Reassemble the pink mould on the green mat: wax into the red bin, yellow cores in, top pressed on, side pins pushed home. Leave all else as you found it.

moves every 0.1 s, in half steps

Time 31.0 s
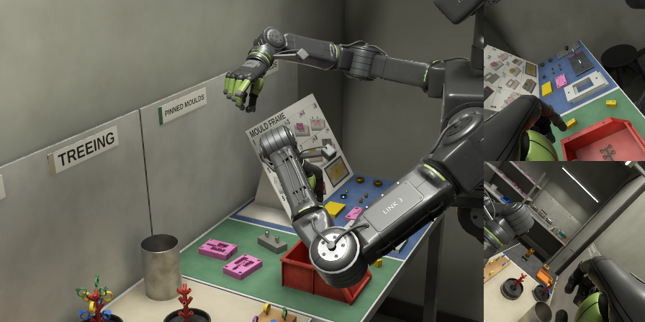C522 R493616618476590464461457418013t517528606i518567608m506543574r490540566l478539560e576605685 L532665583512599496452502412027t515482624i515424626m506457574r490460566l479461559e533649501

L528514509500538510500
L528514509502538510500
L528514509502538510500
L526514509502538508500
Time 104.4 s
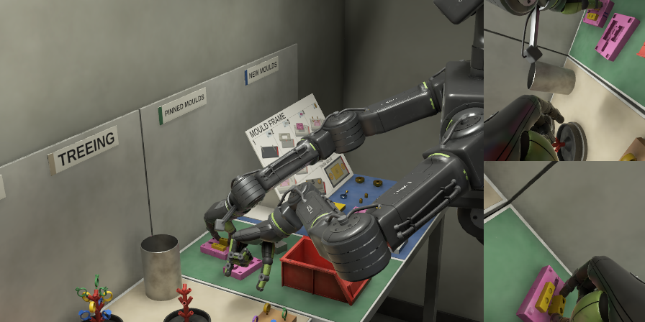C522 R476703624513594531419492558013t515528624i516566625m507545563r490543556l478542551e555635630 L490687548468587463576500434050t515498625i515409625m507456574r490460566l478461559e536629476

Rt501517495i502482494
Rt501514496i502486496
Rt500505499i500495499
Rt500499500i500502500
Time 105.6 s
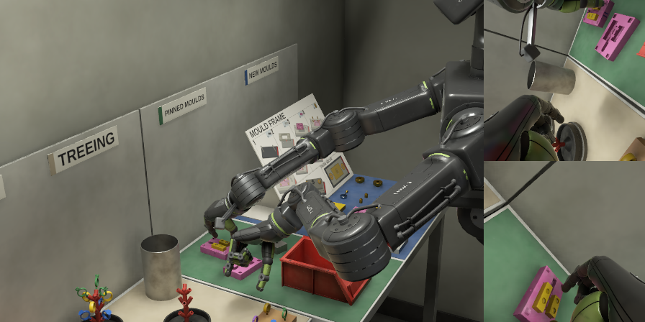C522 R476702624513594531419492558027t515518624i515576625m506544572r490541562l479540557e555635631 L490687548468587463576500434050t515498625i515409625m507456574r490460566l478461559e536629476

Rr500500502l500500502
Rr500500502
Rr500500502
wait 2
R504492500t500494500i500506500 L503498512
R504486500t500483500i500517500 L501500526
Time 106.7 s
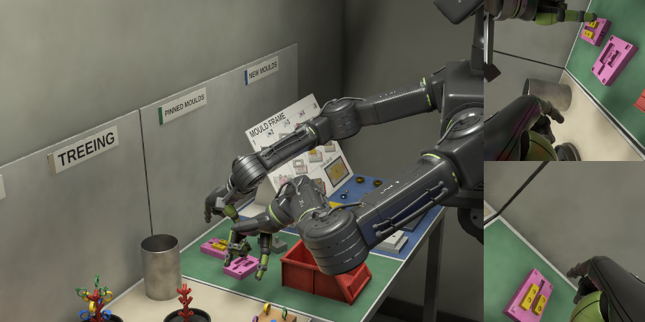C522 R478691623512597522420496560069t515490623i515604624m507544574r490541566l478540559e555630640 L490690564468587462576500435050t515498625i515409625m507456574r490460566l478461559e530634488

R524410497470506501500 L500514598e474524595
R526406495466508499500 L500516596e480522597
R528402495464508500500 L502520594
R528404495464508500500 L500522590
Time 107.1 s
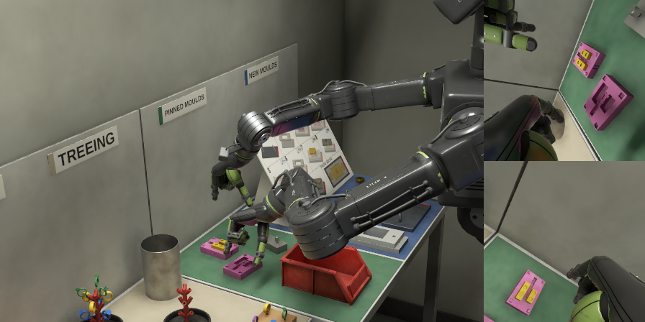C522 R483671621512599498423511563070t515489623i515603625m507544574r490541566l478540559e557623654 L489694585468587462576499435050t515498625i515409625m507456574r490460566l478461559e526638509

R528404497464508500500 L501526580
R526404497464508500500 L501526566
R526406495464508502500 L502520544
R528408493464508502500e516474535 L501514524
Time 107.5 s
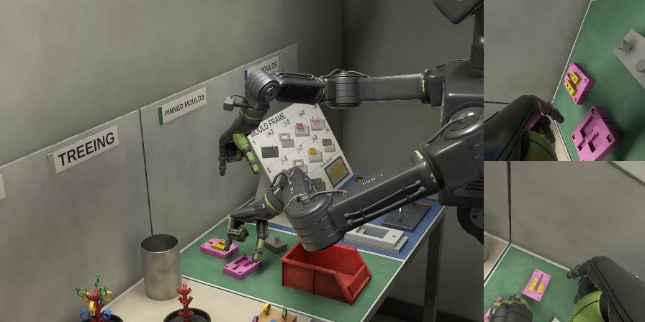C522 R488651620510595471427527562070t515489623i515603625m507544574r490541566l478540559e560619663 L489699598468587462576500435050t515498625i515409625m507456574r490460566l478461559e526643523

R526414493468506499500e513478527 L500506508
R522426495472506499500e509486518 L502500502
R516448495480504499500e507490512
R510466498488502501500e502492506
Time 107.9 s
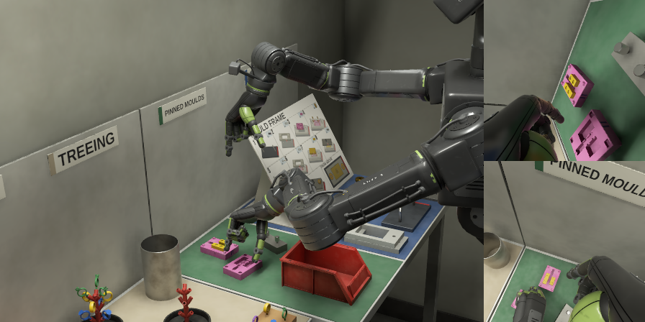C522 R492637618509588454429538559070t515489623i515603625m507544574r490541566l478540559e563615669 L489700598467587462576500434050t515498625i515409625m507456574r490460566l478461559e527643525

R504484498494502500500
R502494498 L502498498
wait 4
L502498498
hold
hold
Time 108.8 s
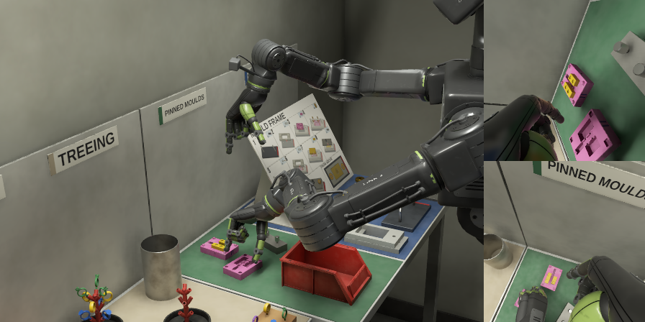C522 R492636618509587452429539559070t515489623i515603625m507544574r490541566l478540559e563614669 L489700598468587462576500434050t515498625i515409625m507456574r490460566l478461559e527643524

R502498498
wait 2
L502504500
L504510502
L508520504498502502500
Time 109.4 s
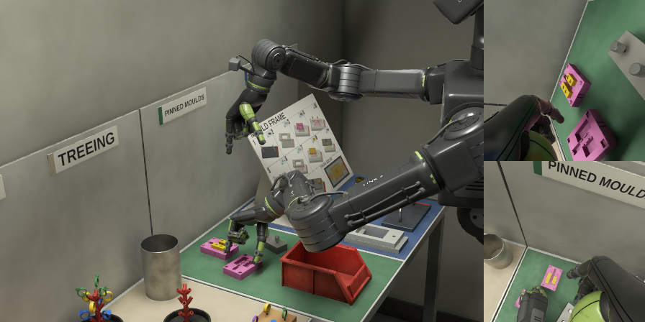C522 R492636618509587452429539559070t515489623i515603625m507544574r490541566l478540559e563614669 L489701598468587462576500434050t515498625i515409625m507456574r490460566l478461559e527644525

L508526504e505506512
L506528502500502500500
L502524500
L504520500
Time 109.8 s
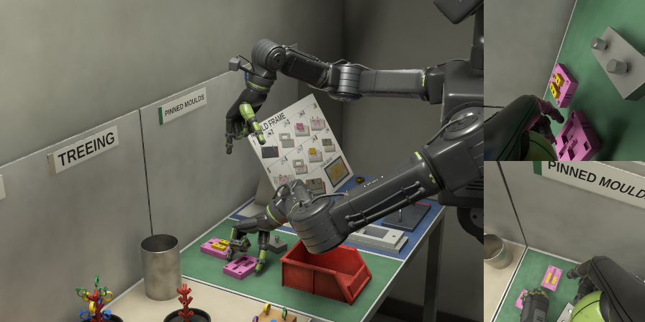C522 R492636618509587452429539559070t515489623i515603625m507544574r490541566l478540559e563614669 L490708599467586462575500434050t515498625i515409625m507456574r490460566l478461559e528646526

L502512500
hold
hold
hold
Lt500496500i500506500
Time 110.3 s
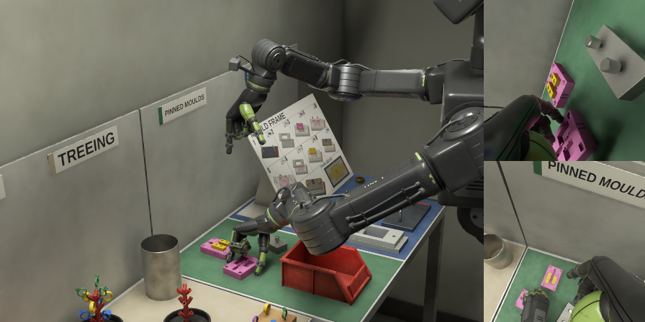C522 R492636618509587452429539559070t515489623i515603625m507544574r490541566l478540559e563614669 L490709599467586462575500433050t515498625i515409625m507456574r490460566l478461559e529647526

hold
Lt500496500
Lt501496500i500505500
Lt501496500i500505500
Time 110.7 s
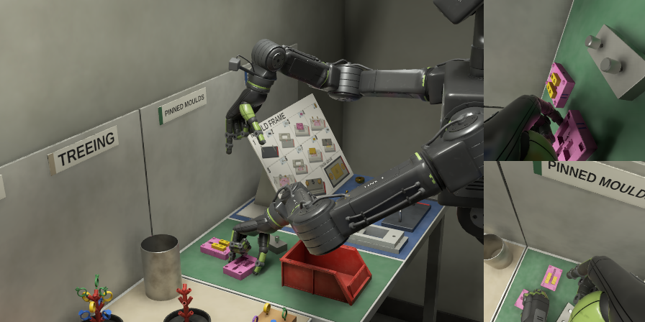C522 R492636618509587452429539559070t515489623i515603625m507544574r490541566l478540559e563614669 L490709599467586462575500433041t515493625i515416625m507456574r490460566l478461559e529647526

Li500505500
Lt500496500i500505500
Lt500496500i500500501
Li500499500
Lt500495500i501507500
Lt501484498i502518497m500500497r500500498l501500498
Lt502474496i503528494r500500497
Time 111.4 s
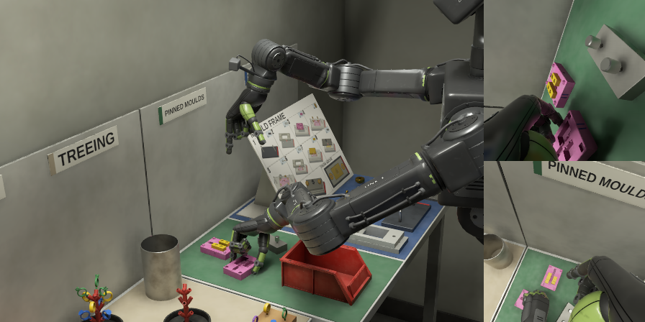C522 R492636618509587452429539559070t515489623i515603625m507544574r490541566l478540559e563614669 L490709599467586462575500433034t515488624i515421625m507456573r490460565l479461558e529647526

Lt502472494i503528493m500500497l501500497
Lt502470494i503529493m500500497r500500497
Lt502470494i503529493m500500497r500500497l501500498
Lm500500497l501500498
Lm500500497r500500497l500500498
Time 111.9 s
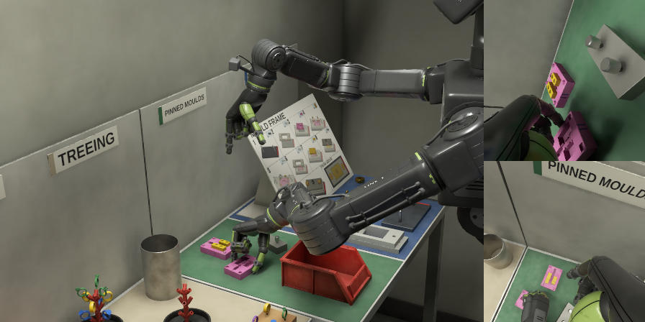C522 R492636618509587452429539559070t515489623i515603625m507544574r490541566l478540559e563614669 L490709599467586462575500433031t515486624i516423625m507456569r490460561l479461556e529647526

hold
Lm500500497r500499497l500500498
hold
Lm500500497r500499498l500499498
R506498502498500500500 L502494498
R510496506494500500500 L502488498
